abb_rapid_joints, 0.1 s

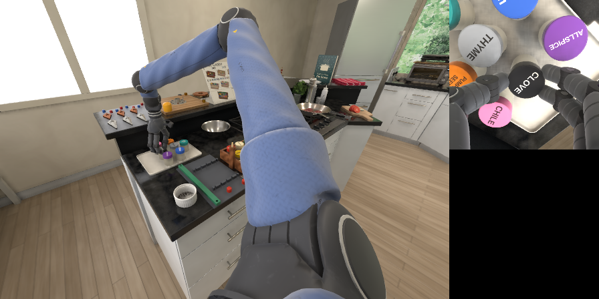R joints -45 135 23 87 -59 31 15, 804 -596 63, 1 1 -100, -29 96 0, 38, tips 0 -30 175, 15 31 178, -15 30 177. Torso joints 625. Base. Head -59 31. Camera 103 -85 543, 44 -73 -52, -86 -52 0
MoveAbsJ [-44.8,134.6,23.2,86.8,-59.4,31.0,15.0], vmax, fine, tool0;
g_MoveTo 37.7;
Set_thumb [0.0,-29.8,175.5];
Set_index [15.2,30.8,177.6];
Set_middle [-15.2,30.0,177.5];
Set_torso [624.7];
Set_base [0.0,0.0,0.0];
Set_head [-58.9,31.1];

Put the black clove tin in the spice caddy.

MoveAbsJ [-44.2,134.7,23.1,86.9,-59.9,31.4,14.8], vmax, fine, tool0;
g_MoveTo 22.7;
Set_thumb [0.0,-10.8,169.5];
Set_index [15.2,12.9,172.7];
Set_middle [-15.2,13.7,172.9];
